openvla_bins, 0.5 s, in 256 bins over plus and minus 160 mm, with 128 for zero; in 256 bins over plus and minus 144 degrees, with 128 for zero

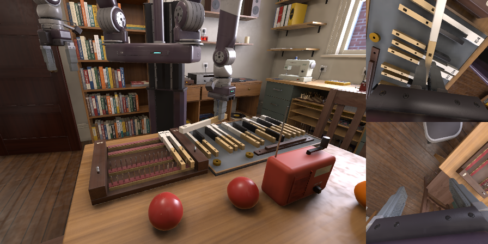R -448 -203 631, -1 93 37, 96 11 -25, 94. L 147 -25 687, 0 93 37, -63 -29 72, 11. Base. Camera 341, 1 -93 -36

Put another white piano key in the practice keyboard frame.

128 128 128 128 128 128 255 67 153 66 128 163 142 0 128 128 128
